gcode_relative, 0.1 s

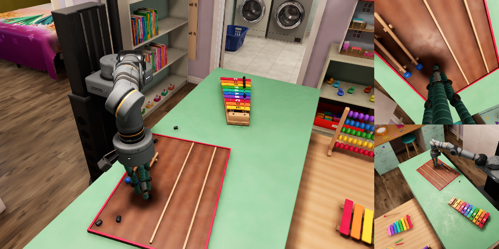R 531 -469 48, 7 1 -100, 92 38 7, 21. Base. Camera 877 -885 665, -36 73 -58, 89 46 2

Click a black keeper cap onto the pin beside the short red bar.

G91 G1 X-1.9 Y3.5 Z-6.9 A0.0 B0.0 C-0.6 S21.1
